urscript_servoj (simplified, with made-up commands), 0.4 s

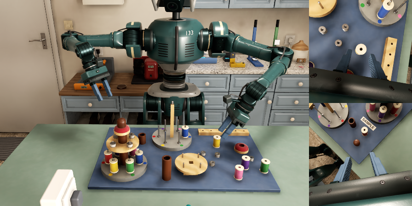R joints 117 91 -114 124 -77 67 -24, 382 -313 190, 27 39 -88, 82 -57 0, 45. L joints 80 52 -93 91 -71 61 -59, 491 179 80, 0 -50 -87, -100 0 0, 43. Torso joints 465. Base. Camera 1435 -65 643, -91 -3 -42, -3 100 -1
right: servoj([2.0388, 1.5961, -1.9849, 2.1628, -1.3492, 1.1677, -0.4258])
right: rq_move(150)
left: servoj([1.3901, 0.8990, -1.6303, 1.5925, -1.2382, 1.0600, -1.0225])
left: rq_move(156)
set_torso([0.465])
set_base([0.000, 0.000, 0.0000])

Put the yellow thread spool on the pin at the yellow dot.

right: servoj([2.0240, 1.5969, -2.0050, 2.1631, -1.3655, 1.1398, -0.4332])
left: servoj([1.3468, 0.8661, -1.6421, 1.5678, -1.2631, 1.0144, -1.0266])
set_torso([0.474])
set_base([0.000, 0.000, -0.0002])
